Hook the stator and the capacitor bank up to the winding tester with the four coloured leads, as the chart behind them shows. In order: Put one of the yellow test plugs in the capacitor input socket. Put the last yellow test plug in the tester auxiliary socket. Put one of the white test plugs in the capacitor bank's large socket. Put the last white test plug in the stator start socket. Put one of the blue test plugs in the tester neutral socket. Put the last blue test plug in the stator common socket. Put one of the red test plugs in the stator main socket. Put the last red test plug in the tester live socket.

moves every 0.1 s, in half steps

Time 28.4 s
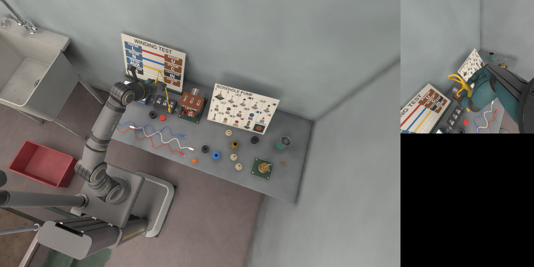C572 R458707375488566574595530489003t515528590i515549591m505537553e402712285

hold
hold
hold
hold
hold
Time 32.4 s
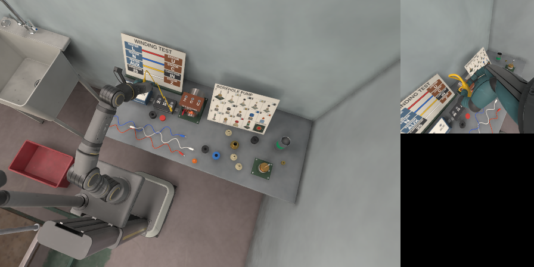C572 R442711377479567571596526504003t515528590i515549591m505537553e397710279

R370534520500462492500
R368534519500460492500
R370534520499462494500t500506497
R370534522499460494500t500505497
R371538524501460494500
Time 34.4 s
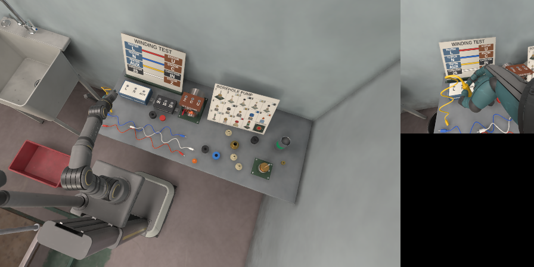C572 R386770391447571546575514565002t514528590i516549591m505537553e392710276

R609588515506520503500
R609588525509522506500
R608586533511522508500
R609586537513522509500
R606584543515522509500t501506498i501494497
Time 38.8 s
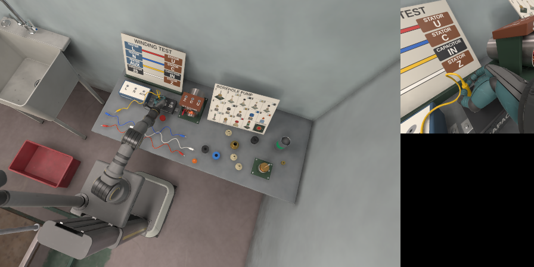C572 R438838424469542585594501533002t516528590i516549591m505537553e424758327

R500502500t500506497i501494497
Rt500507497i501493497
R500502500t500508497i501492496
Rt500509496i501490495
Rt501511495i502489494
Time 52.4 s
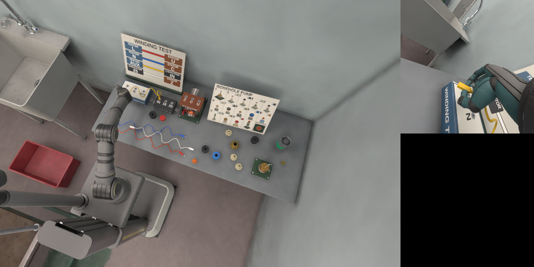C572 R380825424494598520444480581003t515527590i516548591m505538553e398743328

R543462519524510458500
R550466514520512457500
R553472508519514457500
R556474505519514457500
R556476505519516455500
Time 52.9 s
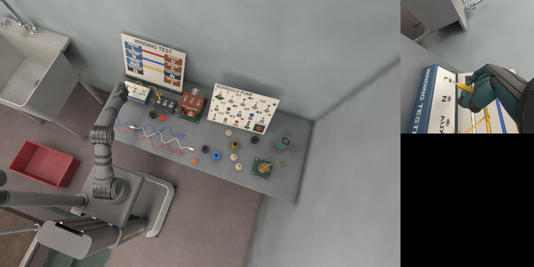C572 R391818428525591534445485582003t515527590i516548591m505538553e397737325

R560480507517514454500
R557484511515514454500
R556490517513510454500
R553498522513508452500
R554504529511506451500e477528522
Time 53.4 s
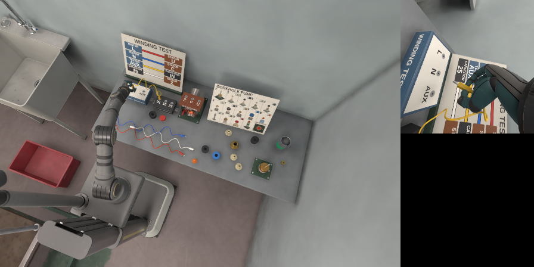C572 R403814431556573539449493586003t515527590i516548591m505538553e400738325

R553512533509506451500
R545526531508504457500
R534550523506502467500t501505498i501495497
R522564514504502478500t501507498i501493497
R513566507t501505499i501495498
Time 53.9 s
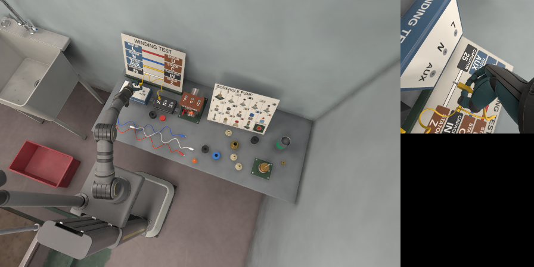C572 R413821436575552541451503587003t515527590i516548591m505538553e396748331

R506550503t501505498
R502528500
hold
R500502498
hold
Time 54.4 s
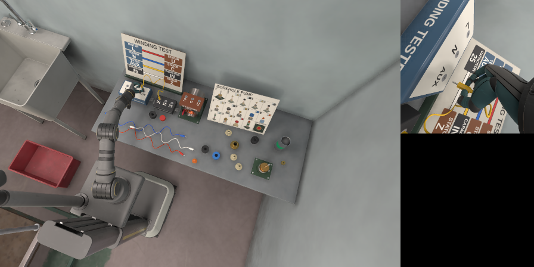C572 R413827437576551540451504587003t515527590i516548592m505538553e396753333

hold
hold
hold
R502510500
R502522500500500502500
R504530501
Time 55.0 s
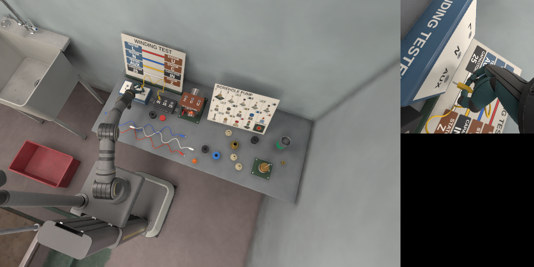C572 R413829437576551540451503587003t515527590i516548592m505538553e396754333

R504528501
R502524498
R500516500
R500510498
hold
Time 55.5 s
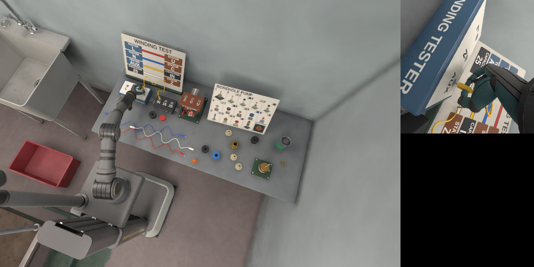C572 R413833437576551540451503587003t515527590i516548592m505538553e397757334

hold
Ri500494496
Rt501506498i500493496
Rt501508497i501492495
R502500500t501504499i501495498m500500499
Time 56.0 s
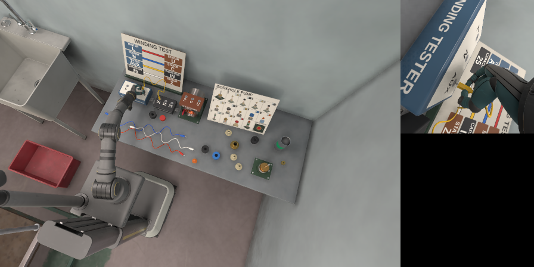C572 R413833437576552540451503587003t515527590i515547591m505538553e397757334

hold
hold
Rt501505498
R502504498t501506498i501494497
R502510498i501494496
R502518498t502509497i502492496
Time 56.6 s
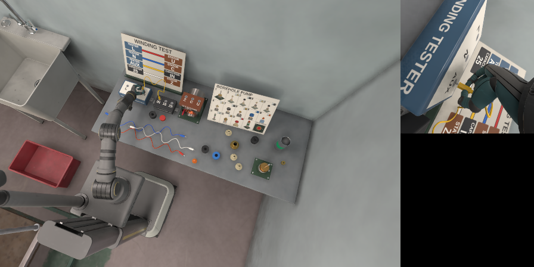C572 R413834437576552540451503587003t514527590i515547591m505538552e397757334

R502522498t502510496i502490495
R503526496t502512495i502489494
R503528496t503512494i502487492
R505526497t503514493i502486491
R505522497t504515493i504485491
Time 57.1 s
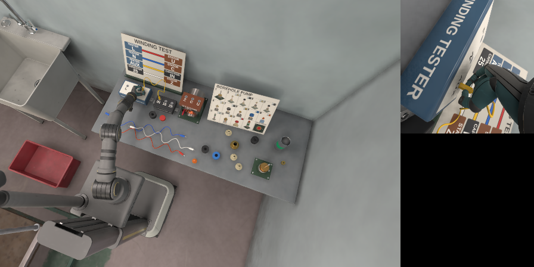C572 R413837436576551541451503587002t514528589i515547591m505538552e397760335

Ri503485491
Rt503515493
R505520497496500501500
hold
hold
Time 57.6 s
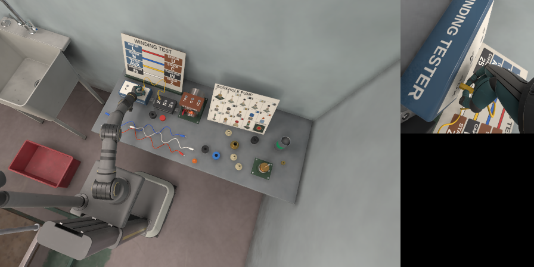C572 R413837436575552541451502587001t513529589i515548591m505538552e397760335

hold
R502506500
R502496502
R502492502
hold
hold
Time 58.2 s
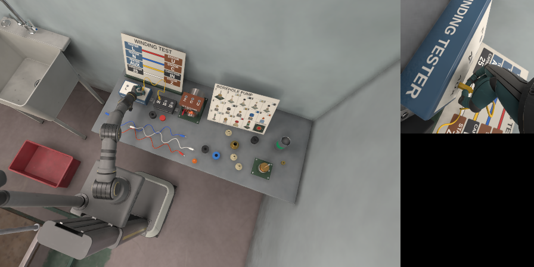C572 R413836436575552540451504587002t514528589i516547591m505538552e397759335

hold
Rt501511495i502489494
Rt501509496i502491495
Rt501511495i502489494
R502498500t501513494i501488492
Rt501514493i500486491
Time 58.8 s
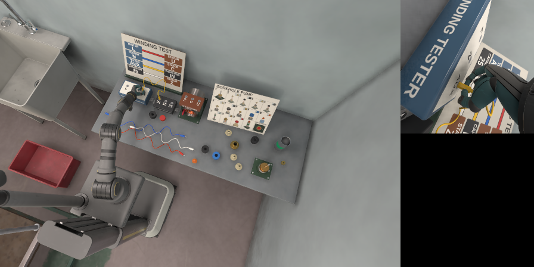C572 R413836437575552540451504587002t515528590i517548592m505538552e397759335

Rt501515492i501485490
Rt501514493i502486491
hold
Rt500508497i501492496
R502500500t501500500i501500500
Rt500499500i500501500
Rt500499500i500501500
R498500498t500498500i500502500
R487496491t500497501i500502500
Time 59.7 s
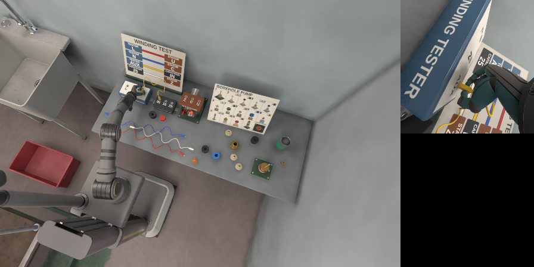C572 R413836437575552540451504587005t515526590i515549592m505538552e397759335

R472492485t499493500i499510499m500499504
R458486476t499493501m500499505
R454486473t500497500i499506500m500500505
R458486474t500501500m500500505
R471490482m500500505
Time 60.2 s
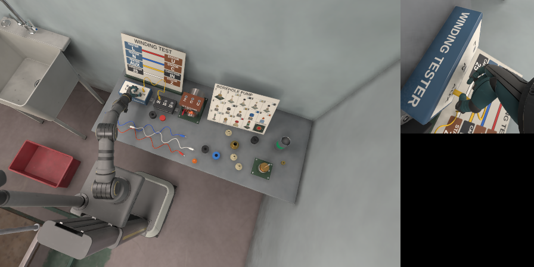C572 R406834433575552540451504587015t514519591i514558592m505537558e394754334

R484494489
Rm500500502
Rm500500501
hold
hold
R500492498499502506500t499495500i499504500
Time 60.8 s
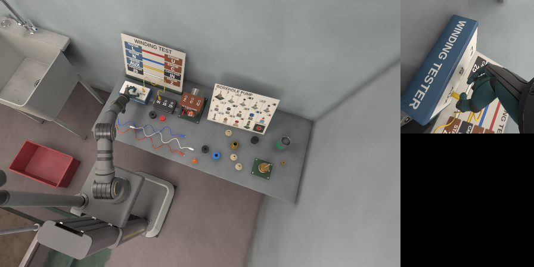C572 R403833431575552540451504587014t514521591i514559592m505537562e393753333

R499482494498504512500
R500468488496506522500t500496500
R502458480494510531500t500499500
R507454473492512539500
R510454467490514543500
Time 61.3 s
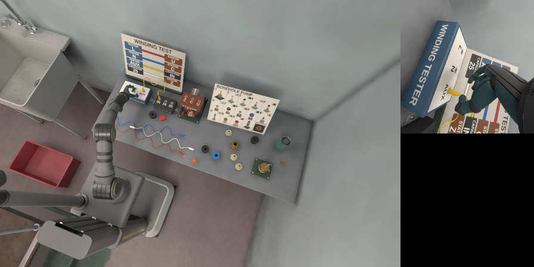C572 R403827428566567534456498590020t513516591i514562592m505537562e396745330

R511460461489514545500
R514462458489514545500
R517468454491514545500
R519470453491516545500
R520474451493516548500
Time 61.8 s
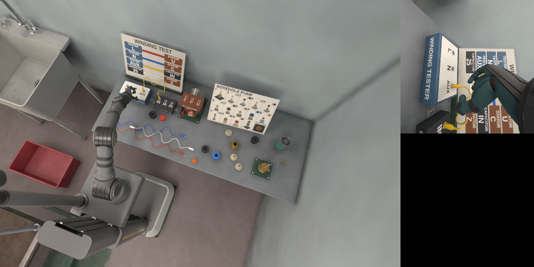C572 R405820419545587523468492594020t513517591i514562592m505537562e402734322

R518476450493516548500
R518480447493514548500
R518484447493514546500e539470459
R521488445493516546500e566480456
R521492443493516546500e591492450
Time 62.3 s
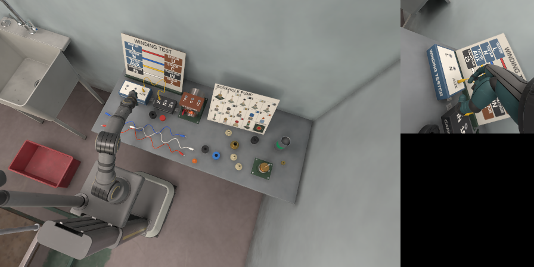C572 R408817408516597516482487598020t513517591i514562592m505537562e409727314

R520498441493516546500e602502446
R518502440495516546500e607514443
R518506440495516546500e605524443
R518510440495516546500e601532440
R518514440495516546500
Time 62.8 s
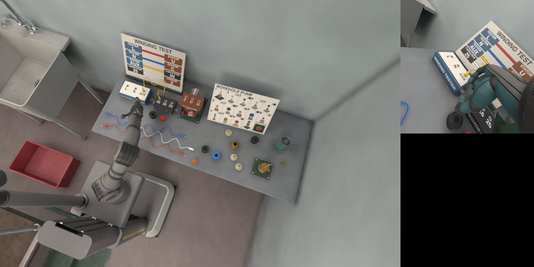C572 R410818395486598512497487599020t513517591i514562592m505537562e429729302

R516518438495518546500
R516522438495518546500
R514524436495518546500
R511528435497518546500
R509530434497520546500
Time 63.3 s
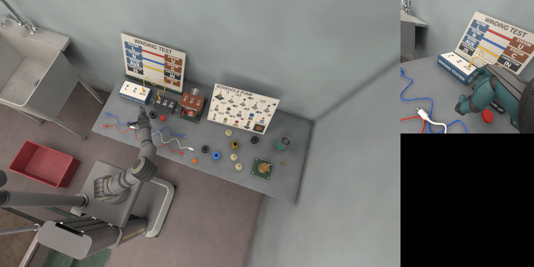C572 R412822382456589514514492599020t513517591i514562592m505537562e445739288

R503538433498520544500
R496544434498520544500
R483562438498520540500
R473578450499518536500
R465586471499512524500
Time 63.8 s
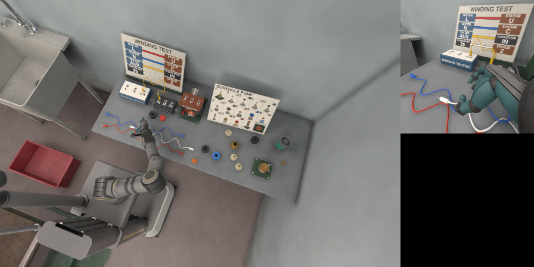C572 R409834370435573521529499596020t513517591i514562592m505537562e454751277

R465584493
R470570506
R475556512
R484534507
R493518505
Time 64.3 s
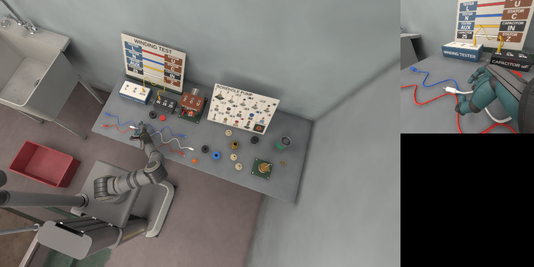C572 R403846371433571522530500595020t513517591i514562592m505537562e454758288

hold
hold
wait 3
R491504504t501505500i501495500
R480510508500498500500t501503500i501496499
R466518516500496500500t500501500i500498500
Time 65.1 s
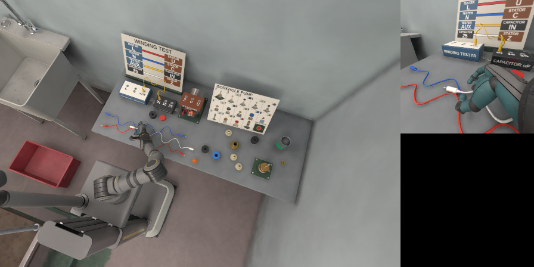C572 R402847371433571522530500595016t514519591i514559592m505537562e454758290

R459524523500496500500i500498499
R459528521500496500500t500505498i501494498m500500498
R466530516t500503500i500499500m500500501
R478528510500498500500t500503499i500497499m500500499
R487524506t500500501i499502501m500500501
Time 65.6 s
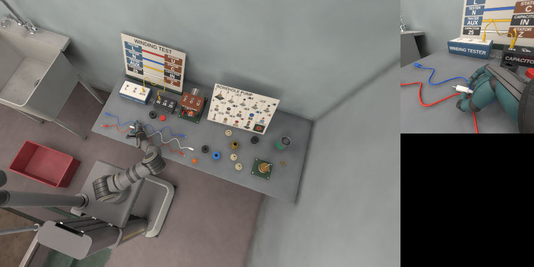C572 R395853375432571520528500596011t514522590i514556591m505536562e451761300

R493516503i500501501
hold
hold
Rt501503500i500497500
R500502500t501505500i501495500
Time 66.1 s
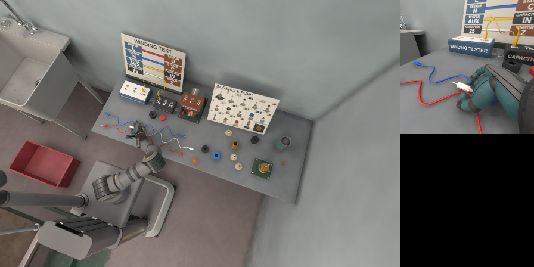C572 R394854375432571520528499596011t514523591i514556592m505536561e451763301

hold
Ri500495500
Ri500495500
Rt500501500i499500500
Rt500502500i500501500
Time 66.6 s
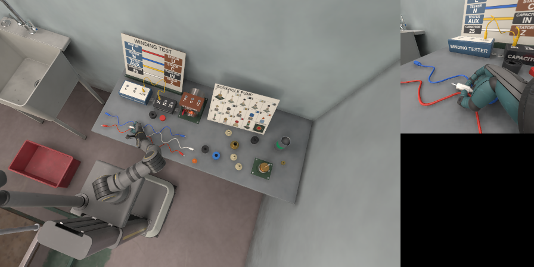C572 R394854375432571520528500596004t515527591i515551592m505536561e450763301

Rt500500499i501497499
Rt501505497i502491496m500500499
Rt501509494i502487493m500500497
Rt501511494i502487493
Rm500500497
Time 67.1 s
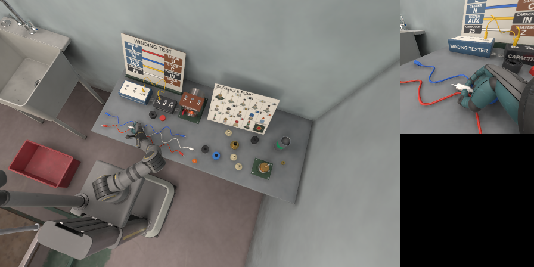C572 R394854375432571520528500596002t515528590i515548591m505536558e450763301

hold
Rm500500497
Rt501512494
hold
Rm500501498
R500492500
R500474500
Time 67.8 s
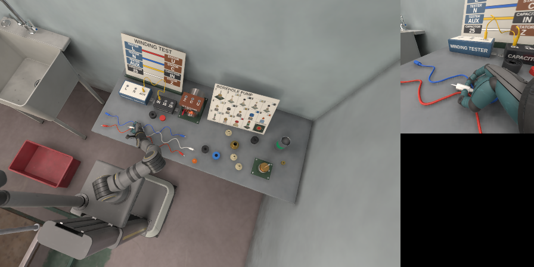C572 R394854375432571520528500596002t515528590i516548591m505537554e451763301

R502450502499498496500t501510495i501489494m500501499
R505428505497496485500t500506497i500493496
R511420508495492473500t500505498i499494497
R514422511493490460500
R514428511492488456500
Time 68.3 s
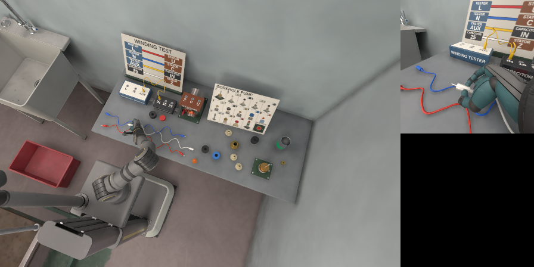C572 R396842376441579516524499597003t514527590i516548591m505538553e443745301

R514432513493488452500
R516432511493488452500
R517432509493486452500i501494497
R518428503491486453500
R518422499493486454500
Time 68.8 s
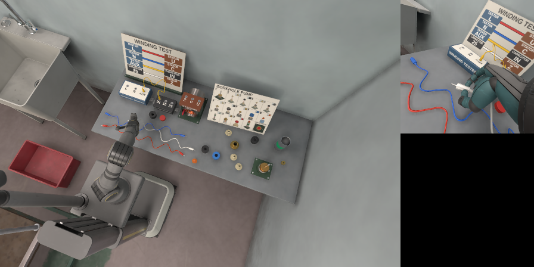C572 R400829378470595506514498599003t514527590i515548591m505538553e421724301

R522418494493486454500
R525416488495484452500
R531420488497482453500
R540428493503480454500
R552440504508476459500
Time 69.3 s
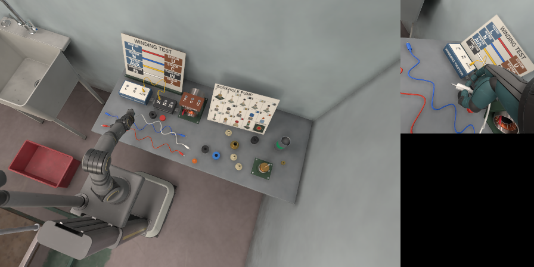C572 R406812376502600502502498600003t514527590i515548591m505538553e405713290

R564456518513474462500
R576470529517472465500
R581480536521472465500
R583486543523472466500t499506497i501493497
R583492546525474464500t500508496i502492496
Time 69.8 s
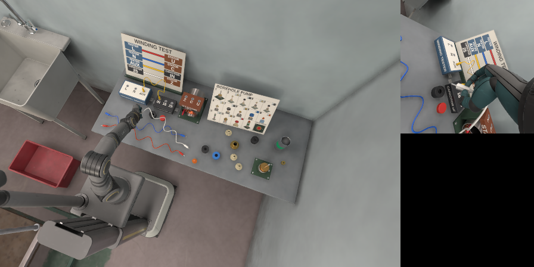C572 R421806382527595516481488598003t514527590i515548592m505538553e406713289

R582494552524476462500t500509496i502491495
R582498559522478459500t501510495i502490494
R584502569519482457500t501511494i501489493
R587512578515486454500t501512494i501488493
R590526584511490453500
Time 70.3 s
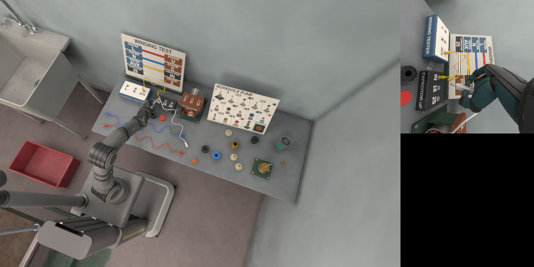C572 R439805395548580535462483591003t513527590i516547592m505538553e409718300

R590540591507492452500
R590556593503494454500
R584572592500498455500
R567584574501500464500
R541590551501500476500
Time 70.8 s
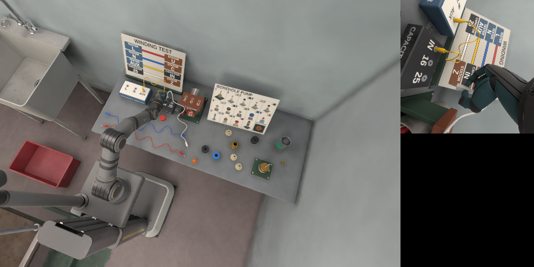C572 R458816413569561539455495589003t513527590i516547592m505538553e411735320

R522586525
R509576508501502496500
R504556501t501511495i502490494
Rt500507497i501493496
R500512500t500505497i501494496
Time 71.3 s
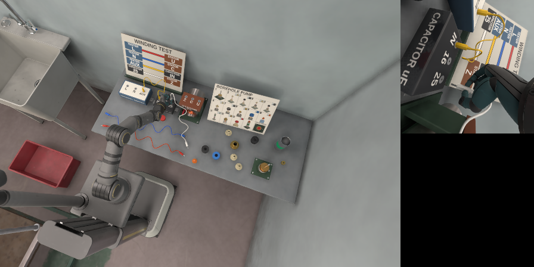C572 R460830416573557539455497589003t513527591i515547592m505538553e411747328

R500502498500500500500i501494497
hold
Rt501506497
hold
hold
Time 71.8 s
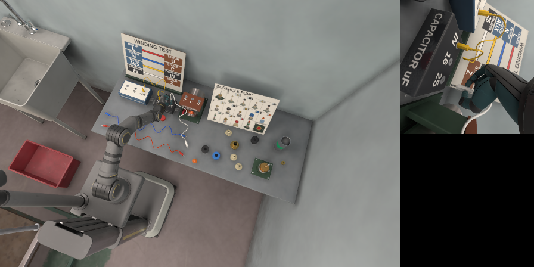C572 R460830416573557539455497589003t513527590i515547592m505538553e411747328

R500506500499502504500
R502512500501504506500
R502520500500506512500
R502522500501506515500
R500522500
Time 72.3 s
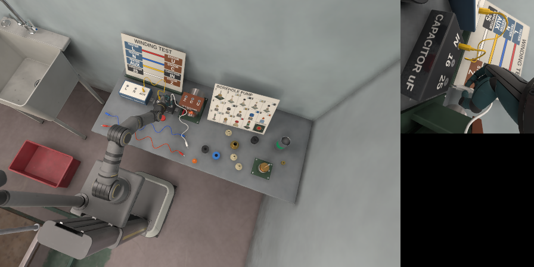C572 R460833416571560537458495590003t513527590i515547592m505538553e412748328

R500522500501502506500
R500518500
R500514500
hold
Rt501508497i501493496
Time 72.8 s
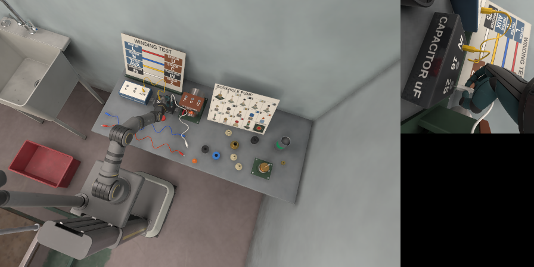C572 R460836416569562536459493591003t512527590i515547592m505538553e413751329

Rt502509497i502492496
R502506498t502510496i502491494
Rt502511496i502490494
Rt503512495i502489493
Rt503512494i502488492
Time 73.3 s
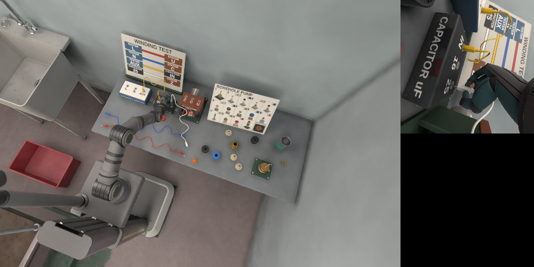C572 R460837416569562536459493591003t511527590i515547592m505538553e413751329

hold
hold
R502496500
R502490500
R502492502
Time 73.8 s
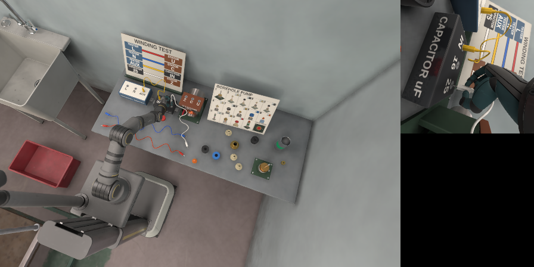C572 R460836416569562536459493591003t512527590i516547591m505538553e413750329

R504498503t502511496i501490494
R502506502t502507497i501493496
R502512502t502506498i499495498
Ri497497499
Ri499495498
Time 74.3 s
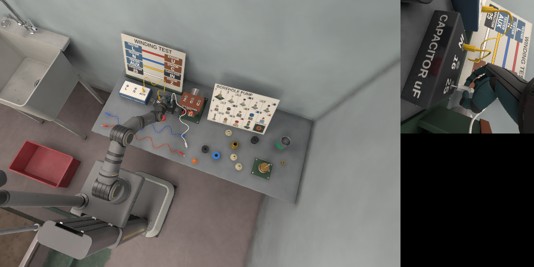C572 R461837417569562536459493591003t511527590i517547592m505538553e413751329

Rt503507497i500494496
Rt504508496i501492495
Rt504510495i501491494
Rt504511495i501490494
Rt504512494i501489493
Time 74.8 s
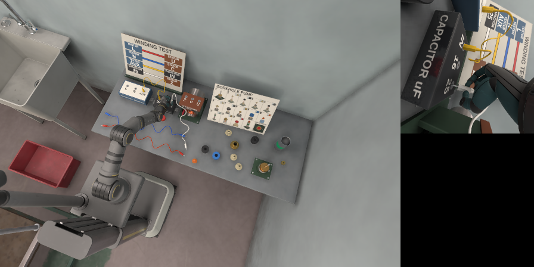C572 R461837417569562536459493591003t511527590i516547592m505538553e413751329

Rt504513494i502489493
hold
hold
hold
R501506496t505514493i502487492
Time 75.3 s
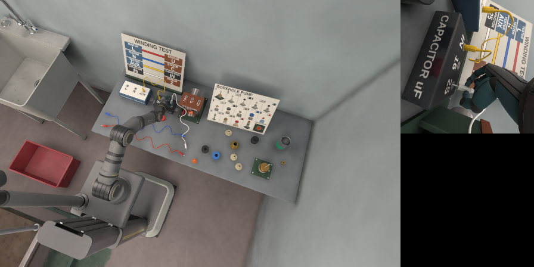C572 R461837417569562536459493591002t511528590i516547592m505538553e413751329

R501510494t505515492i502486490
R502516492t505516492
R501522494
R501526494t506515492
R501530494
